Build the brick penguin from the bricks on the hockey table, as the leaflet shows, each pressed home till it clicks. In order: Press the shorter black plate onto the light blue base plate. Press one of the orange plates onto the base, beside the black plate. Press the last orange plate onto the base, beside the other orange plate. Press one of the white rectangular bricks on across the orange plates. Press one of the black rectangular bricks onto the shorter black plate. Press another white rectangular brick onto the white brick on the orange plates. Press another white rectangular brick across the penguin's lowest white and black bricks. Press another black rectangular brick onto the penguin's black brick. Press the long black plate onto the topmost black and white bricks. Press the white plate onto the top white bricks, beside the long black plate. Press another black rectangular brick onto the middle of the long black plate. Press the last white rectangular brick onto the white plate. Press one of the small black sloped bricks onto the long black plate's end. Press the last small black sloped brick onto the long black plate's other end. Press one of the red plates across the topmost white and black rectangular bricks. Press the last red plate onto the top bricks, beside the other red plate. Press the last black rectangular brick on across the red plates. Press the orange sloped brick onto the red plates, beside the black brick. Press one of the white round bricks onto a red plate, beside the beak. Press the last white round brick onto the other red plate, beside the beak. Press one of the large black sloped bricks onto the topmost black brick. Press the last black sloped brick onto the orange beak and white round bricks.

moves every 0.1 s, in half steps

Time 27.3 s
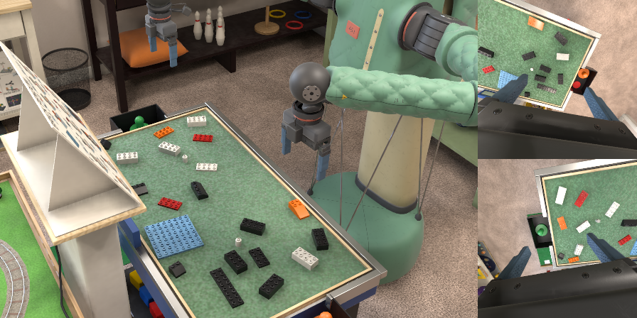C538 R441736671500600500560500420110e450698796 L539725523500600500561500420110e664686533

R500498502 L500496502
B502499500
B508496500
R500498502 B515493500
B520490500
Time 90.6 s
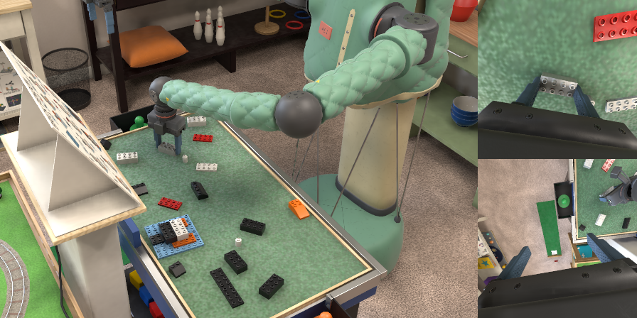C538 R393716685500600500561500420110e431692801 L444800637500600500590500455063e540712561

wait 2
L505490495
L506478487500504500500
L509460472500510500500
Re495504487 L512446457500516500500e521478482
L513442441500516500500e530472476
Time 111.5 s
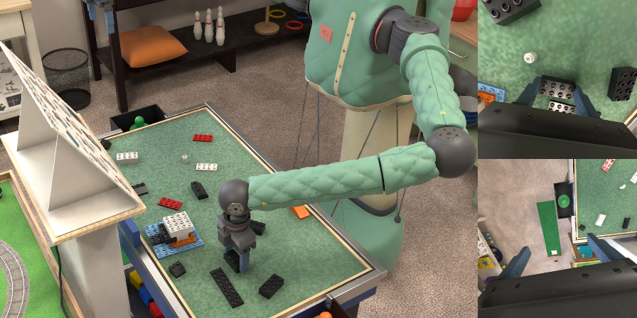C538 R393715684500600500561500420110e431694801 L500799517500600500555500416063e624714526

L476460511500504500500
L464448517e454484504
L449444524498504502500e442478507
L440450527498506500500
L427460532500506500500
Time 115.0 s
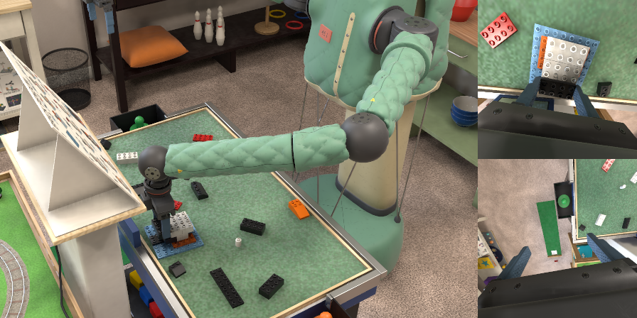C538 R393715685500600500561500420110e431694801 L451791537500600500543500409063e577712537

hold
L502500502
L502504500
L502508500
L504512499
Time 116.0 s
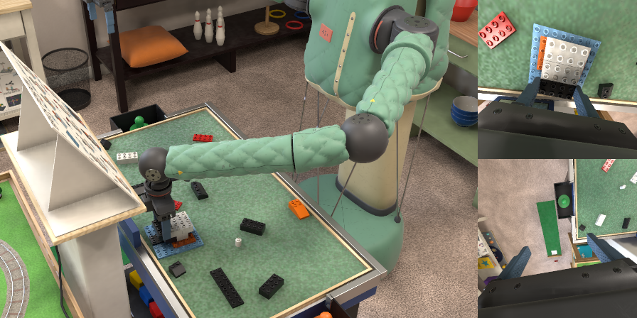C538 R393715685500600500561500420110e431694800 L451792538500600500543500409063e576713538

L502508500e481504508
L502500500500500500510e483500507
L502498502e485506505
L504498501
hold
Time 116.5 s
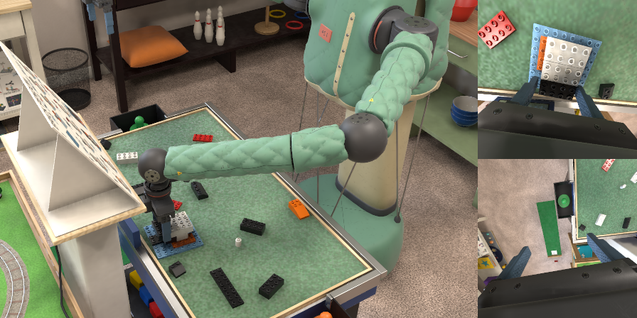C538 R392716684500600500561500420110e431694801 L450793538500600500542500409073e576712538

hold
L504486499
L502480500
L502468500
L504460499500502500466
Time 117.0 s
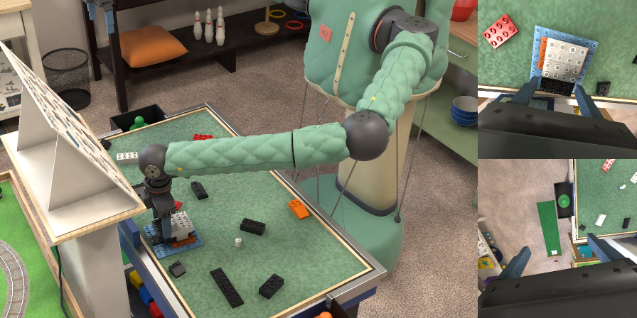C538 R393715685500600500561500420110e431693801 L451789538500600500542500409073e577711537

L509458494500512500500
L516464489500522500500
L523480481500530500500
L528494474500536500500e504506497
L535504469500536500500e509508494
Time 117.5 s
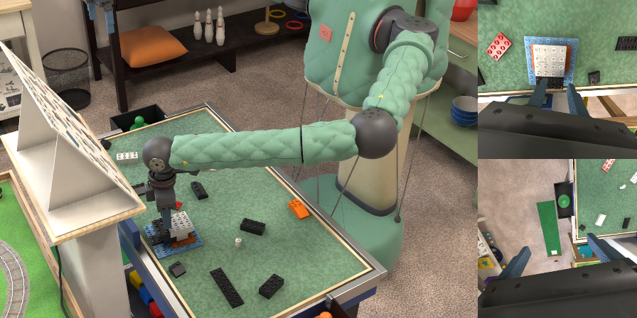C538 R393715685500600500561500420110e431693801 L455782534500600500521500402039e582708535

Re495504487 L540504464500536500500e519512490
L546508461500536500500e523512492
L549510458500538500500
L549502456500538500500
L551508456500536500500
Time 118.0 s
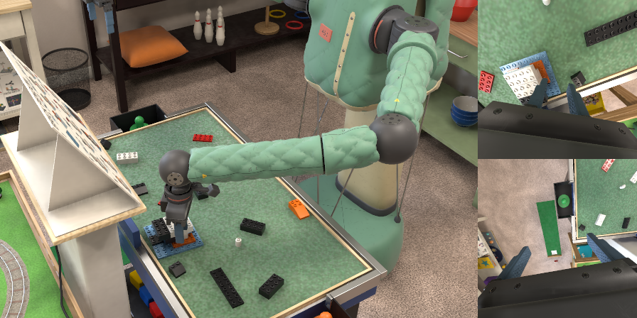C538 R393715685500600500561500420110e431693801 L467784523500600500486500401039e593709531

L549508456500536500500
L551508456500536500500e527512493
L549510456500536500500e521512494
L547508457500536500500e519514494
L549508458500536500500e520512496
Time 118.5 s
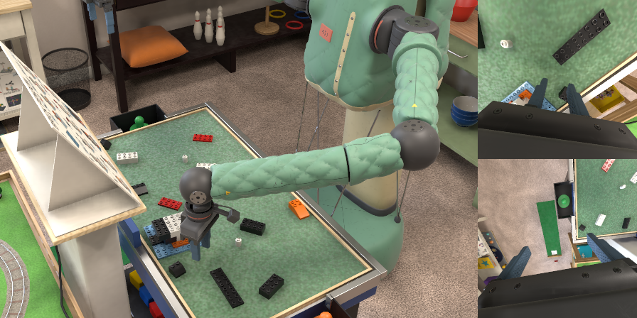C538 R393715685500600500561500420110e431693801 L479787511500600500453500412039e604711528

L549508458500536500500
L546510461500536500500
L542510464500536500500
L537514469500536500500
L532512474500536500500
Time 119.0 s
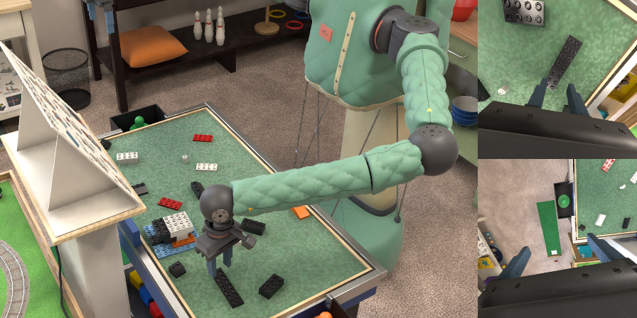C538 R393715684500600500561500420110e431693801 L491791500500600500426500433039e614713527

L523514481500536500500e496508501
L517514485498534500500
L509508492498522500500
L504500499
hold
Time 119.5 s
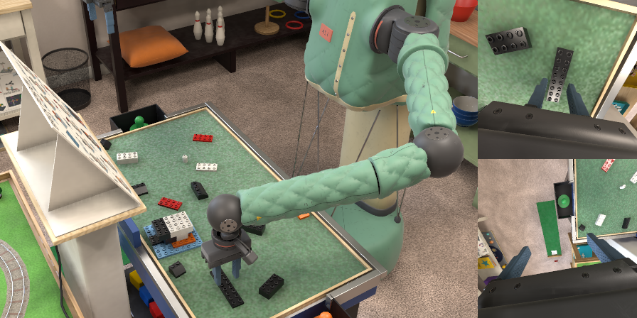C538 R393715684500600500561500420110e431693801 L495794497500600500412500453039e617714526

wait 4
L500498502
hold
hold
hold
L500506502
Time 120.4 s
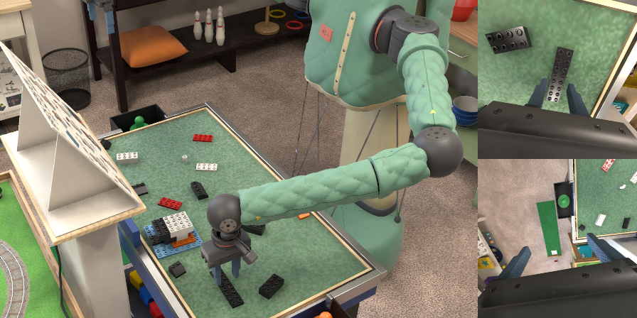C538 R393715684500600500561500420110e431693801 L494794497500600500412500452039e616714526

L498514500
L498518500
L500516500
L502512502
L502508502
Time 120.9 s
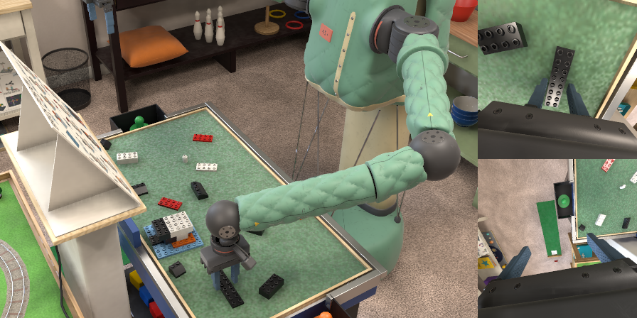C538 R393715684500600500561500420110e431693801 L494799497500600500412500452039e615716527

hold
L502500502
L502500502500500500462
hold
hold
